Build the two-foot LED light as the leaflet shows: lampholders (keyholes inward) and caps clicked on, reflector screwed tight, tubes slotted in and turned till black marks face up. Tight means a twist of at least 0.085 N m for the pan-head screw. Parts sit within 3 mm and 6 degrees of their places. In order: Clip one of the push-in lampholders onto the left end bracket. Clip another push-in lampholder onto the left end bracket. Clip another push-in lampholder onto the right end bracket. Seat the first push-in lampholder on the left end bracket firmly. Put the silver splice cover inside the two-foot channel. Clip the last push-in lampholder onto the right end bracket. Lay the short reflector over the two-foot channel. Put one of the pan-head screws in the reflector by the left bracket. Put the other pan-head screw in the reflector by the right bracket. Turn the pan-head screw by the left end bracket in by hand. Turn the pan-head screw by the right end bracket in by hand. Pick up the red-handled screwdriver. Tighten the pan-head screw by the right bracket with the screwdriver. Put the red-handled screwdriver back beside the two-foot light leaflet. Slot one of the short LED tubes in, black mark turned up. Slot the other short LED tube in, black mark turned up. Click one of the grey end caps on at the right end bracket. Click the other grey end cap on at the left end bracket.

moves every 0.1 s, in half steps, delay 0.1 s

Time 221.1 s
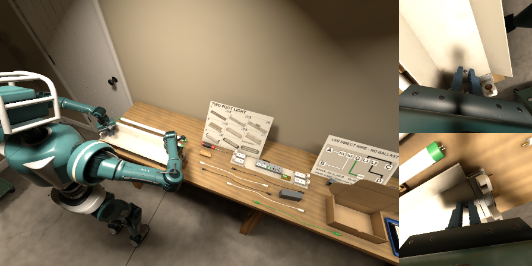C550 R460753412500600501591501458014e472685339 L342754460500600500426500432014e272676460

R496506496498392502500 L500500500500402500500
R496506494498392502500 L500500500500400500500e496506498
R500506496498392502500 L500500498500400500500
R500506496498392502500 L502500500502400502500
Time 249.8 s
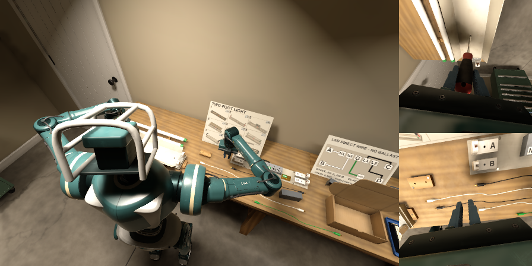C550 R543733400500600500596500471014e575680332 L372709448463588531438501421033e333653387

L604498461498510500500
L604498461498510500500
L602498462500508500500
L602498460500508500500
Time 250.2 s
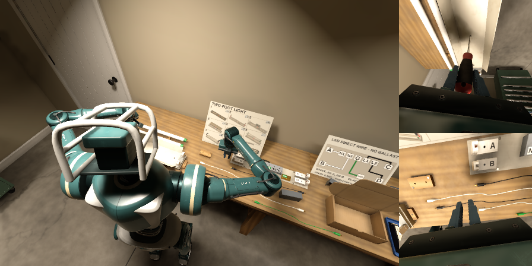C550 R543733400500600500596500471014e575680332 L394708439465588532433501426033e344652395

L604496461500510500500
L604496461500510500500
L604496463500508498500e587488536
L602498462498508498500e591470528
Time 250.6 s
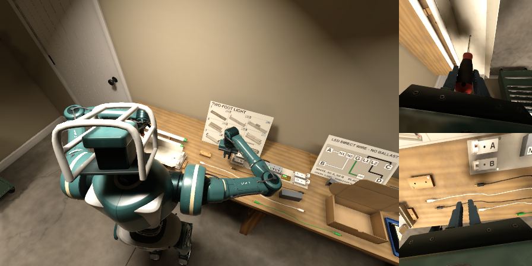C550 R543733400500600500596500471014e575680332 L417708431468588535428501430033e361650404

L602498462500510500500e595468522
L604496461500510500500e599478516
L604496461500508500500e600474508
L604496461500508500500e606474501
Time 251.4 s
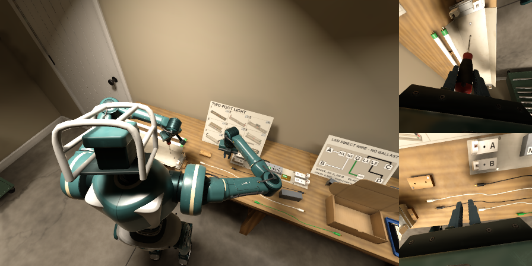C550 R543733400500600500596500471014e575680332 L460707415472589537420500440033e403644406

L528530491
L508524498
L500510500500502500500
hold
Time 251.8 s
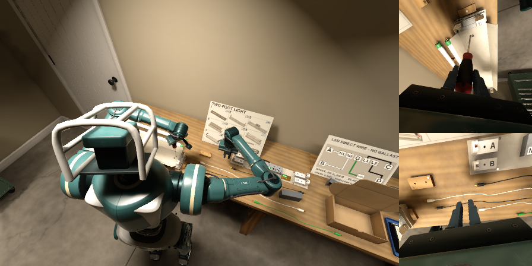C550 R543733400500600500596500471014e575680332 L464711413473589538419500441033e407646405

hold
hold
L496498498502500500500
L492500496
L488502495
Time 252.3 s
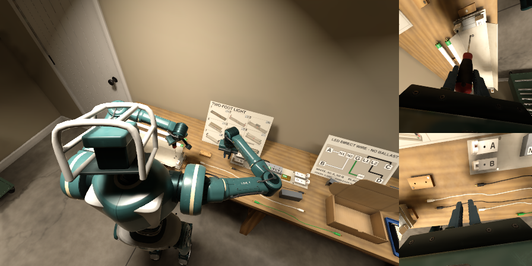C550 R543733400500600500596500471014e575680332 L463711413473588539419501441033e406646405

L490502496500498500500
L492504498
L496506502
L498508504
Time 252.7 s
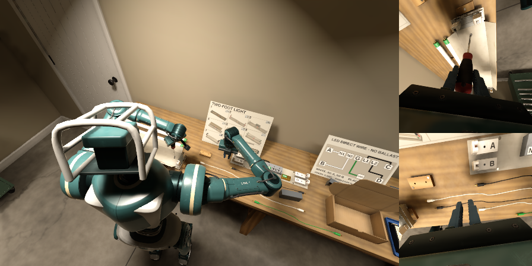C550 R543733400500600500596500471014e575680332 L461712413473588538420501441033e405646406

L498508504
L496508502
L496508502
L496508502
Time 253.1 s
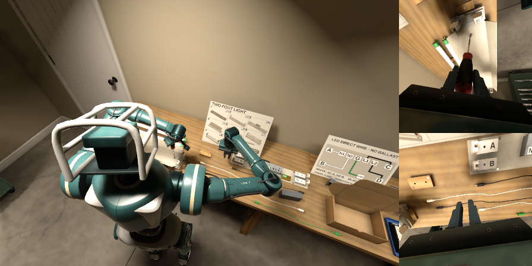C550 R543733400500600500596500471014e575680332 L461714413473588538420501441033e405647406

L498508504
L498508504
L498508504
L500500500500500500500
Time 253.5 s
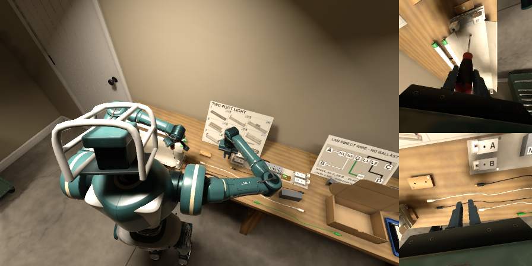C550 R543733400500600500596500471014e575680332 L460715414473588538420501440033e404648406

hold
hold
hold
hold
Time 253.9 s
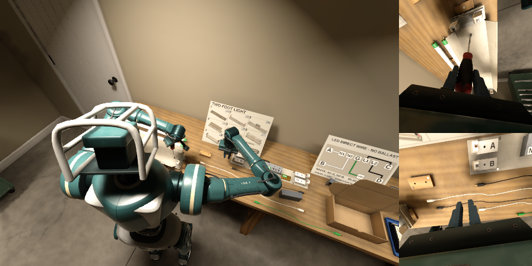C550 R543733400500600500596500471014e575680332 L460715414473588538420501441033e404648406

hold
L500500500502502500500
L500502500502514500500
L502506502500528500500
L502508502500536500500
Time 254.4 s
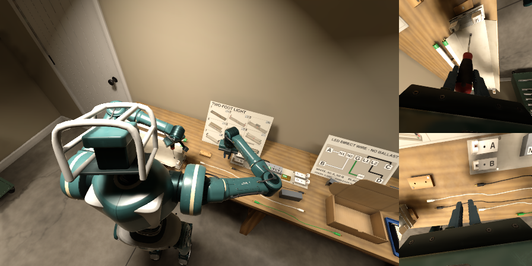C550 R543733400500600500596500471014e575680332 L460715414477588541414501449033e403647406

L502508502500538500500
L500508502500538500500
L500508502500538500500
L500508502498538500500
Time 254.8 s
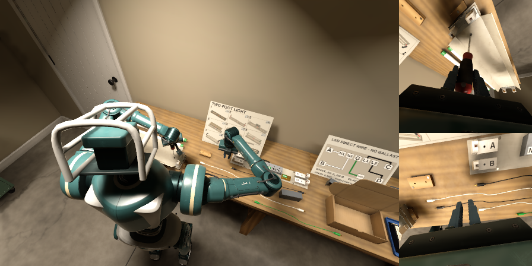C550 R543733400500600500596500471014e575680332 L461715414489588547403501475033e398646407

L500508502498538500500
L500508502498538500500
L500508500500538502500
L500508500500538502500
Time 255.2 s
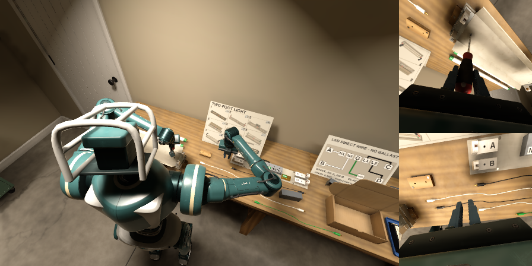C550 R543733400500600500596500471014e575680332 L461715414503588548400502503033e391645407

L500508500498538502500
L500508502498538502500
L500508500498538502500
L500508500500538502500
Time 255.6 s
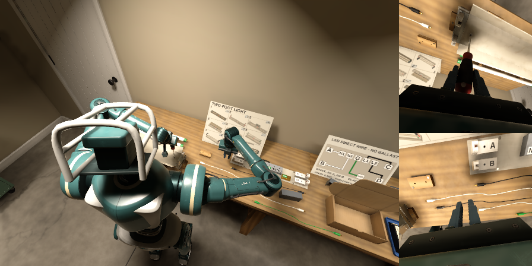C550 R543733400500600500596500471014e575680332 L462715414515588546404502529033e384645407

L500508500500538502500
L500500502500496500500
hold
hold
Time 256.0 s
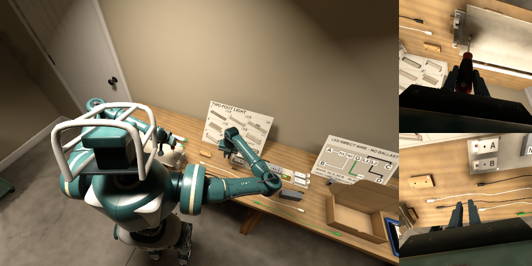C550 R543733400500600500596500471014e575680332 L462715414518588545406501534033e383645407

hold
hold
L500480500
L500458500
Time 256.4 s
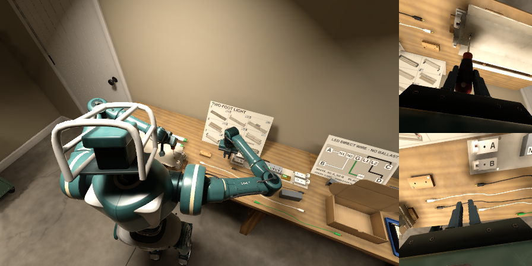C550 R543733400500600500596500471014e575680332 L462714414518588545406502534033e383644407

L500436500
L500428500
L500438500
L500456500
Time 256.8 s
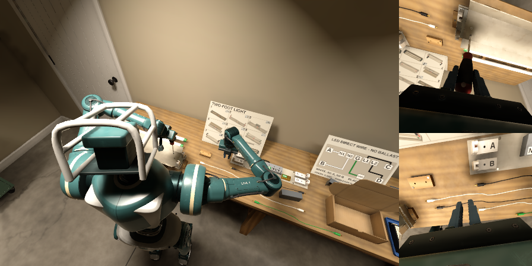C550 R543733400500600500596500471014e575680332 L462700414518588545406502534033e381637405

L500476500
hold
hold
B500500499
L500500500 B500500492
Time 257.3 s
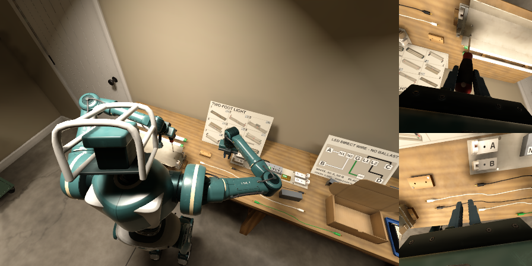C550 R543733400500600500596500471014e575680332 L462697414518588545406502534033e380636405

B500500479
B500500464
B500500451
B500500440
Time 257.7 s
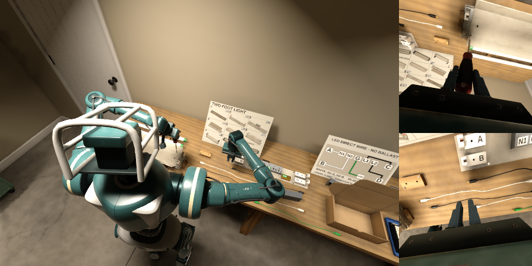C550 R551733390500600500593500462014e576680319 L471697412522588543410502543033e389636410

B500500432
B500500427
B500500426
B500500429
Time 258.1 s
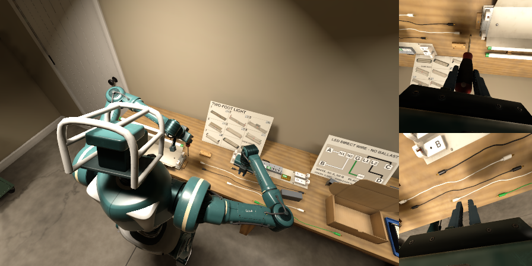C550 R565733366500600500583500444014e575680291 L492697403530588537421502561033e411636419

B500500436
B500500444
B500500456
B501500470
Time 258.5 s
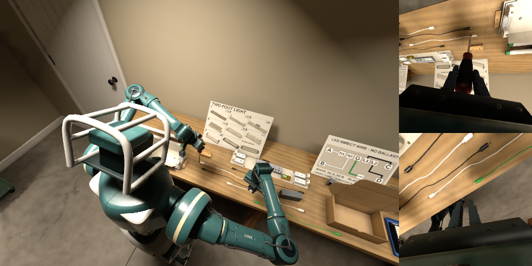C550 R572733344500600500572500430014e569680269 L506697394536588532432501573033e429636423

B501500485
hold
hold
hold
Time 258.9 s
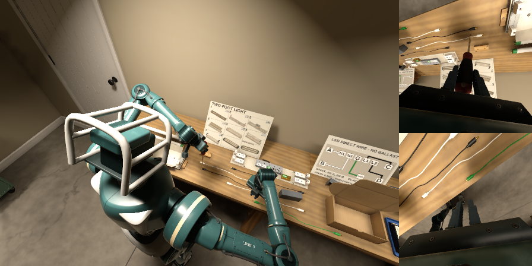C550 R573733341500600500570500429014e568680266 L508697392537588531434502575033e432636423

hold
hold
L500508506494494500500
L501516514486486497500
L503524520478480495500
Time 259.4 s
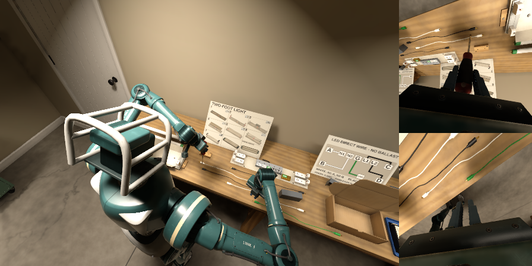C550 R573733341500600500570500429014e568680266 L508698393536588529432504573033e431638425

L503530524472476495500
L503532526472476495500
L503532526472474495500
L503530526472474495500
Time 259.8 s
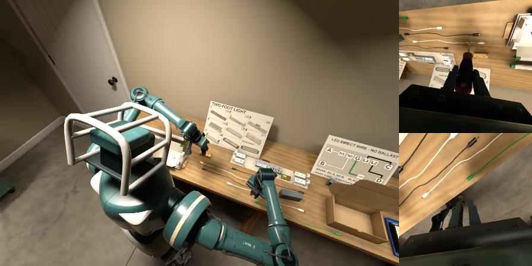C550 R573733341500600500570500429014e568680266 L509705398536592518421519558033e426646429

L505530526472474497500
L505530526472474495500
L505530524472476495500
L505530526472476495500
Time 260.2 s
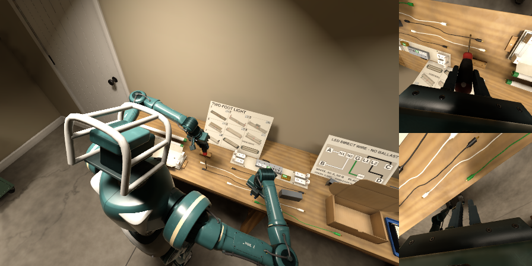C550 R573733341500600500570500429014e568680266 L510711404536593505413532536033e421654431

L505528526472474495500
L505530526470474495500
L505528526470474495500
L505528526472474495500
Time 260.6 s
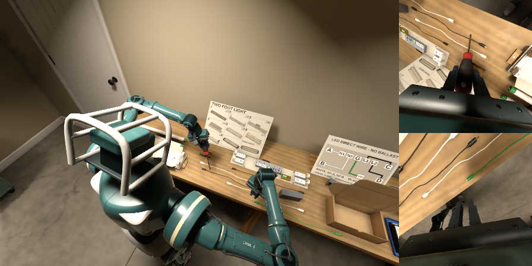C550 R573733341500600500570500429014e568680266 L511718410540591493409541512033e417662433

L505528526472474495500
L507528526472476495500
L507528528472476495500
L507528528472474497500
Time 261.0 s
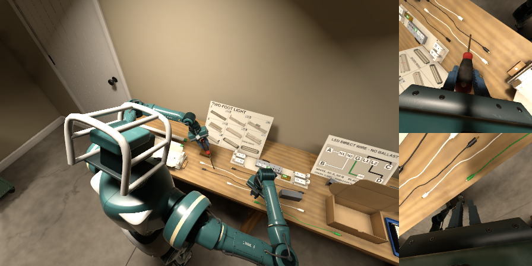C550 R573733341500600500570500429014e568680266 L512724416546587482411544486033e413669433

L507528526472474497500
L507528526472474495500
L505528528472476495500
L505526528472476495500
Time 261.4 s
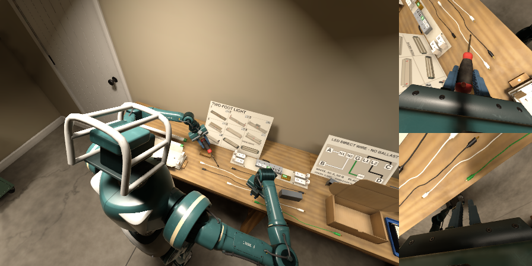C550 R573733341500600500570500429014e568680266 L513731422552581474417540461033e410677432

L507526528472474495500
L509528528472474495500
L509528530472474495500
L507526528472474495500
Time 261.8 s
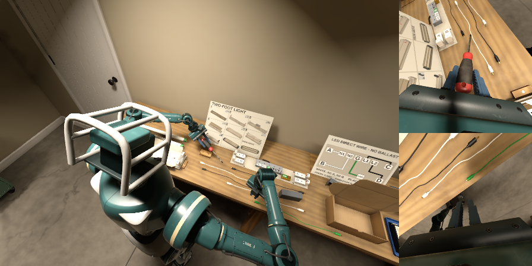C550 R573733341500600500570500429014e568680266 L515736428561573468428533438033e409684430

L507526530472474495500
L507526530472476495500
L507526530472476495500
L507528530470474495500
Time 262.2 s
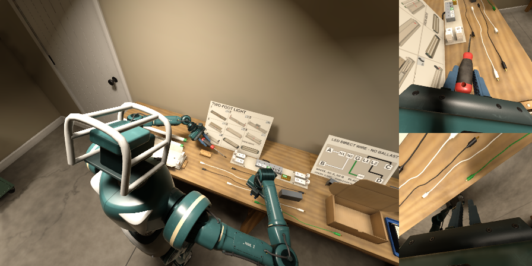C550 R573733341500600500570500429014e568680266 L516742435569564466442520421033e410691428

L509528530472474495500
L507530530474476497500
L507534528478480497500
L503540520486486497500
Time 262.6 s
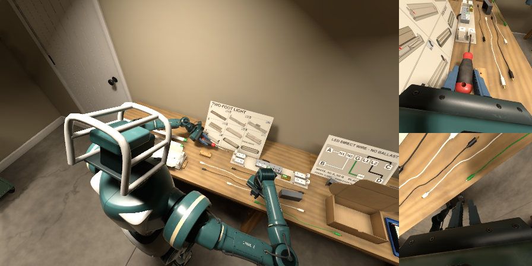C550 R573733341500600500570500429014e568680266 L517749441577555467458504409033e413698424

L502544510494494498500
L502540506
L502534504
L502520502500500500500
